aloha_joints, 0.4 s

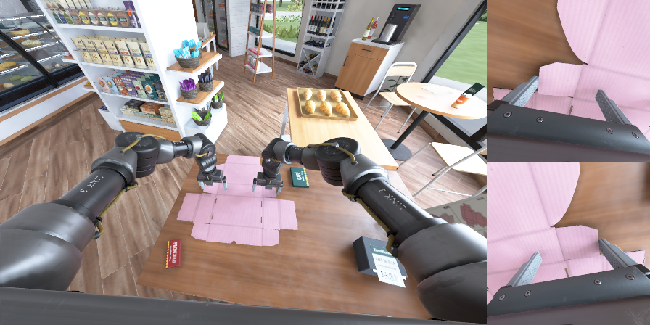R joints 77 -1 -119 50 -58 8 -32, 595 -82 24, 0 4 -100, -2 -100 -4, 110. L joints 76 13 -113 56 -60 4 -45, 601 186 24, 0 -4 -100, -3 -100 4, 110. Torso joints 838. Base. Camera 130 5 733, 68 4 -73, 6 -100 0
[1.327, 0.222, -1.965, 0.973, -1.044, 0.071, -0.790, 1.00, 1.341, -0.013, -2.072, 0.869, -1.004, 0.148, -0.566, 1.00, 0.838, 0.000, 0.000, 0.000]

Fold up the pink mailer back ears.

[1.385, 0.250, -1.908, 1.084, -1.093, 0.069, -0.729, 0.84, 1.406, 0.012, -2.007, 0.974, -1.041, 0.140, -0.515, 0.84, 0.837, 0.000, 0.000, 0.000]
